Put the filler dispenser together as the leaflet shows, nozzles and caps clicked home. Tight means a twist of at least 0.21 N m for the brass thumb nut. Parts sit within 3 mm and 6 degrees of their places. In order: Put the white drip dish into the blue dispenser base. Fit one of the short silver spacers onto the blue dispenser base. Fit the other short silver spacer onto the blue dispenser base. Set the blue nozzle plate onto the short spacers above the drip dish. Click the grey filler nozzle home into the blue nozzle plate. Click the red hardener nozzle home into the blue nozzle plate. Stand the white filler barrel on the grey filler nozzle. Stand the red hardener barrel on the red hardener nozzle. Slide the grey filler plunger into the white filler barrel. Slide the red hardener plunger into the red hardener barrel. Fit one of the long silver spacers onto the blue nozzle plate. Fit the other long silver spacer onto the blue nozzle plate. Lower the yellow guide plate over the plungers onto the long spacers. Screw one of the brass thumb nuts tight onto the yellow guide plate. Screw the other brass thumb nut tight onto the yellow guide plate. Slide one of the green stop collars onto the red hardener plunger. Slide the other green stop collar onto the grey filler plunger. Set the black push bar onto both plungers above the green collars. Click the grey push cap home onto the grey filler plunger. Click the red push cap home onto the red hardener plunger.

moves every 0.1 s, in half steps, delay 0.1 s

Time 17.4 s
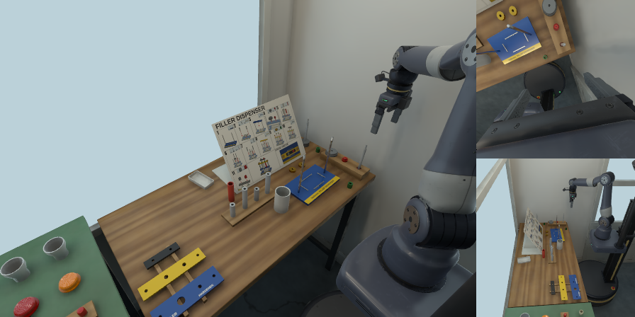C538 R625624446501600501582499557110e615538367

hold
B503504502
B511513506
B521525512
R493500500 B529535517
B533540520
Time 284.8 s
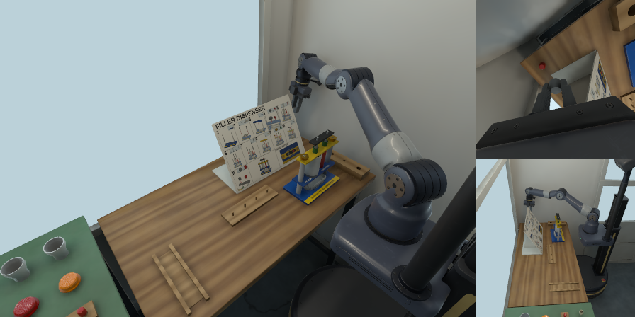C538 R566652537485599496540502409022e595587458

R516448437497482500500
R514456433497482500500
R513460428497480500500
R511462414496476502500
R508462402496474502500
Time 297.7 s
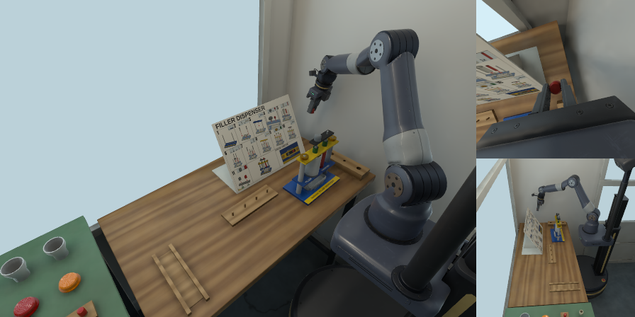C538 R582643518483596520575499567023e606552430

R506442405500490503500
R502446402502490501500
R499450400502490501500
R495456399499490502500
R491462397499490502500
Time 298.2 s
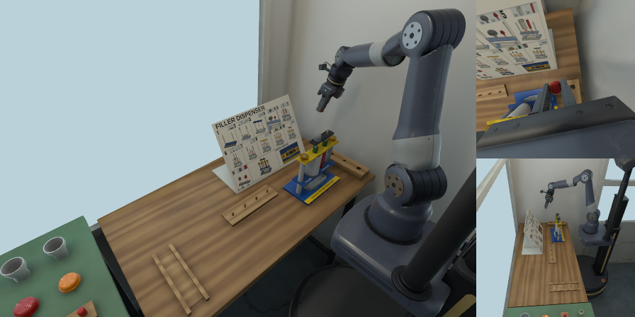C538 R583629492480596520569499573023e610539404

R491468394500488503500
R491474394500488503500
R490484396499490502500
R488498402500492500500
R490516426500492500500
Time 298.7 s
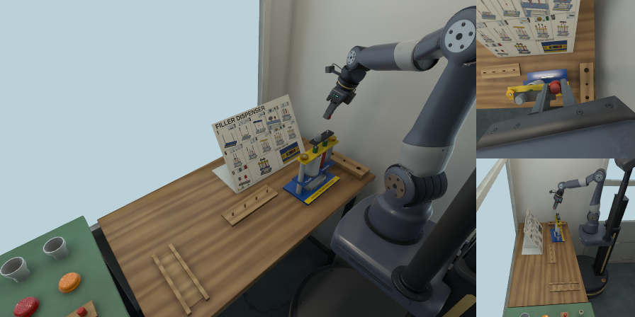C538 R581624466476595519562499579023e614535383

R494528454499494502500
R498522479
hold
hold
hold
hold
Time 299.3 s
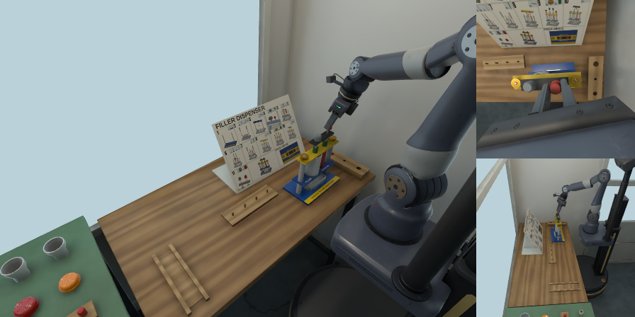C538 R580628457475595518559500580023e616535374

hold
R499502502
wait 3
R502510501503500502490
R502520501506500505500
R500526500
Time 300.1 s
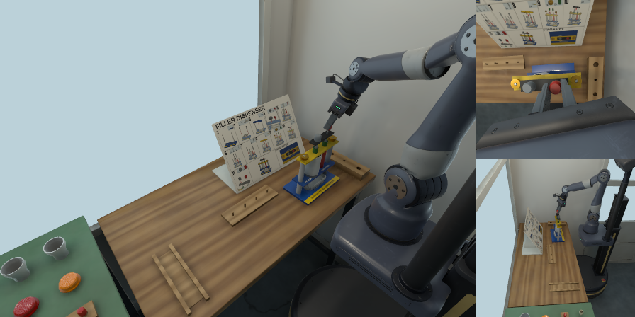C538 R580629457475595519559500580023e616535375

R500524500
R500514500
hold
R501504498
hold
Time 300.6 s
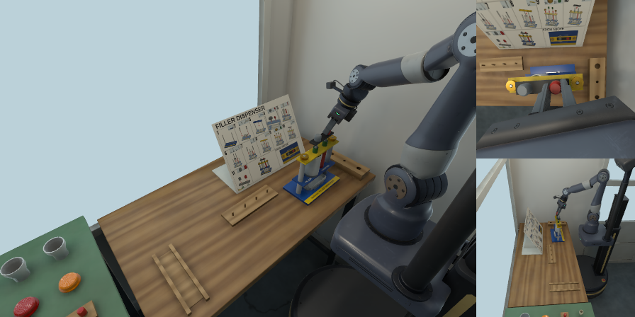C538 R579634457473594521559499581022e616535376

hold
R502510501
R500514500
R500520500
R500522500
R500526500
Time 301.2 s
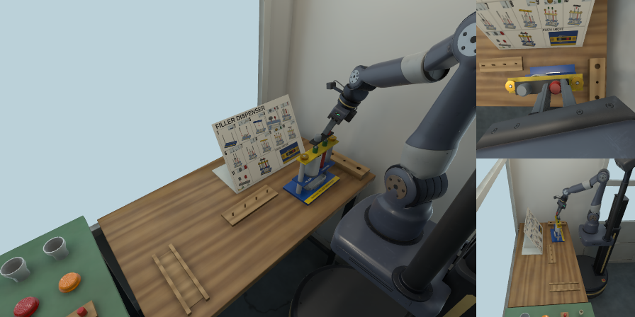C538 R579634457473594522559499580022e616535377

hold
R500526497
hold
R502518497
R502512497497500498500
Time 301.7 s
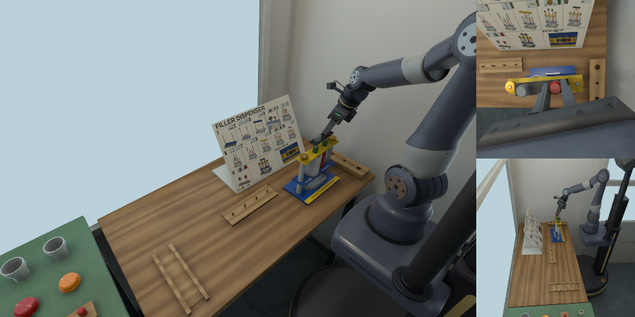C538 R579634457472593522559498580022e616535377

R501506498
R501502498
R501500498
hold
hold
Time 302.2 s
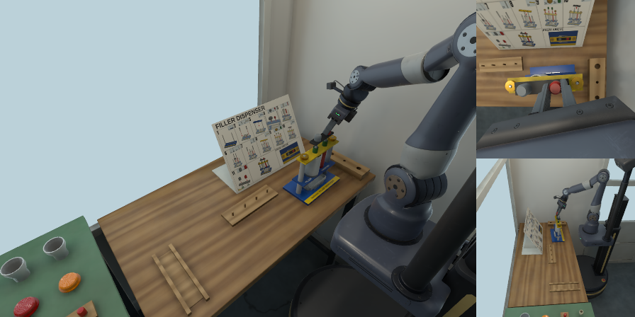C538 R580634457473594522559499580022e616535376

R500500500498500499516
hold
hold
hold
R503496500
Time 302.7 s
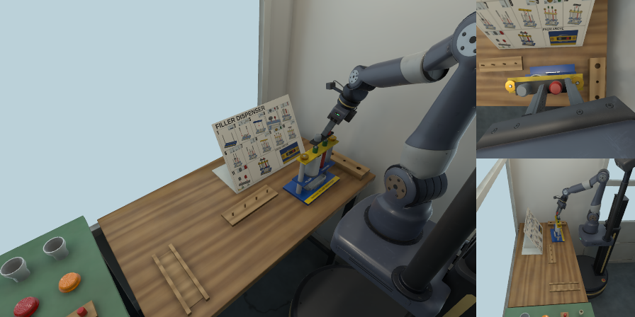C538 R579634457473594521559499580038e616535376

R509476494
R515456486500500500522
R525446473
R534446460
R540446452
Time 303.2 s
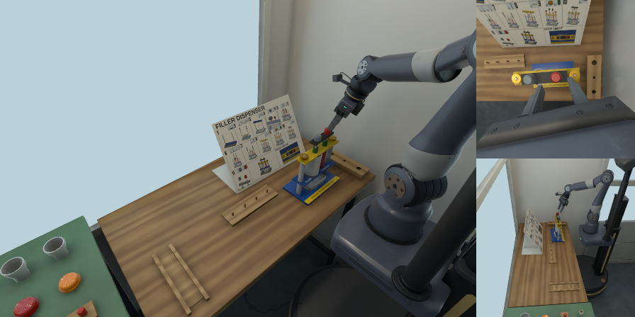C538 R585623451473594521559499580057e619536364

R538450451
R531458461
R517478480
R505494496
R500500500
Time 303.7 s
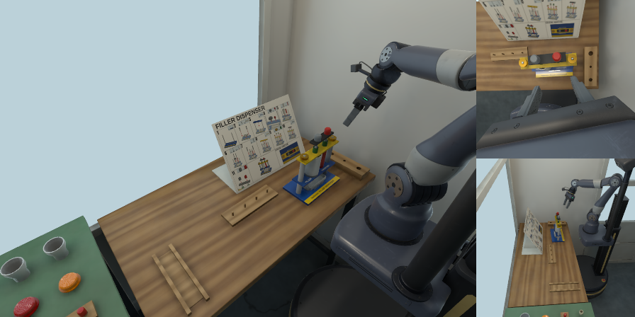C538 R592615443473594521560499580060e620539351

hold
hold
hold
hold
hold
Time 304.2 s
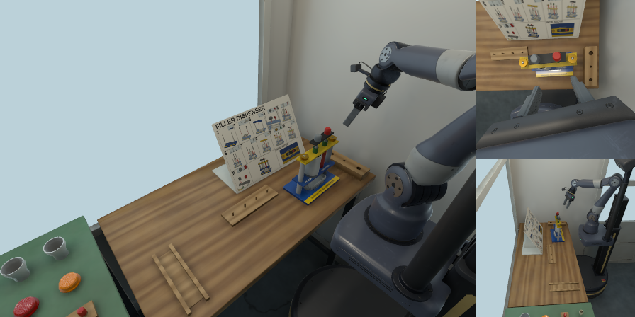C538 R591615443474594521559499580060e620539350

hold
hold
hold
hold
hold
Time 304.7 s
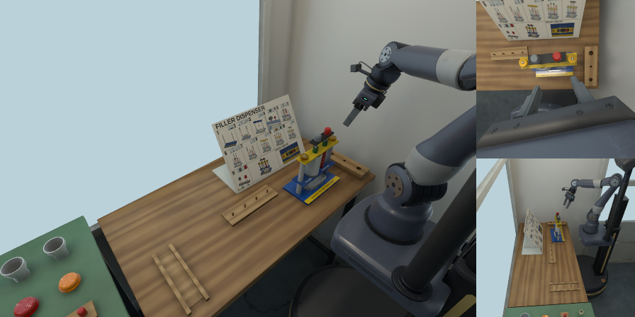C538 R591615443474594521559499580060e620539351

done
